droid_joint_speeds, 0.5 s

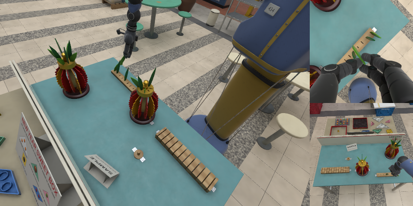R joints 99 56 -119 101 -63 -8 -102, 768 -452 213, 15 -5 -99, -55 -83 -4, 0, tips 0 -8 175, 15 9 177, -15 5 176. Torso joints 897. Base. Camera 1063 435 813, -37 -54 -76, -90 43 13

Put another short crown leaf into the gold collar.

[0.27, -0.07, 0.16, 0.20, -0.39, 0.16, 0.53, 1.00, 0.000, 0.000, 0.000, 0.000, -0.002, -0.001, 0.000, 0.000, 0.000, 0.007, 0.000, 0.000, 0.000]
